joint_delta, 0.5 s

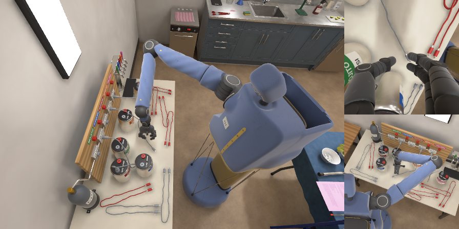R joints 99 52 -129 122 -60 -10 -17, 575 -324 160, -1 1 -100, -99 15 1, 28, tips 0 -26 177, 15 24 178, -15 24 178. Torso joints 817. Base. Camera 657 349 1460, -21 -53 -82, -95 29 6

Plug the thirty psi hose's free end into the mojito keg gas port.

R400448522503526412262501t500500500i500500500m500501501 B500500500
